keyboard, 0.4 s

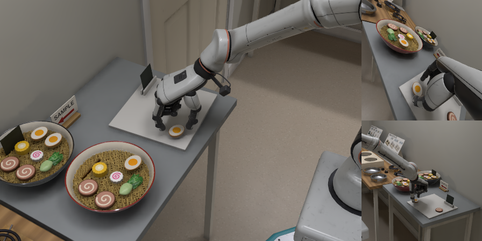R -23 902 911, -1 100 0, -100 -1 -6, 35, tips 21 28 176, 21 106 178, 9 62 105, -14 57 94, -31 55 85. Camera 955, -1 70 72, 100 1 0

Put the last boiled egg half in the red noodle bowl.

> a1 f13 x1
